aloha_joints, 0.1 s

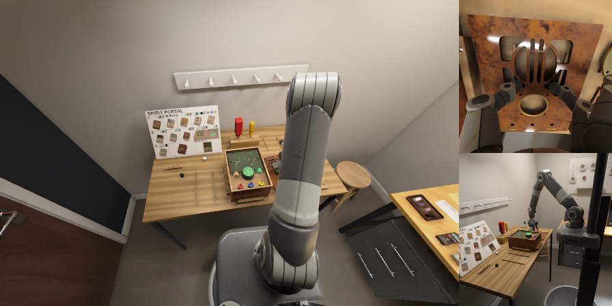R joints 12 39 -16 111 7 35 34, 519 -223 31, 1 -4 -100, 15 -99 4, 53, tips 0 -39 176, 30 125 157, 0 37 178, -30 125 157. Torso joints 859. Base. Head -5 50. Camera 16 149 823, 63 -6 -77, -9 -100 0
[0.202, 0.683, -0.280, 1.942, 0.128, 0.617, 0.592, 0.35, 0.000, -0.039, 0.176, 0.030, 0.125, 0.157, 0.000, 0.037, 0.178, -0.030, 0.125, 0.157, 0.859, 0.000, 0.000, 0.000, -0.093, 0.881]

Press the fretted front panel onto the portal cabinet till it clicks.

[0.201, 0.682, -0.280, 1.943, 0.129, 0.616, 0.592, 0.32, 0.000, -0.036, 0.176, 0.030, 0.125, 0.157, 0.000, 0.031, 0.177, -0.030, 0.124, 0.157, 0.859, 0.000, 0.000, 0.000, -0.094, 0.881]
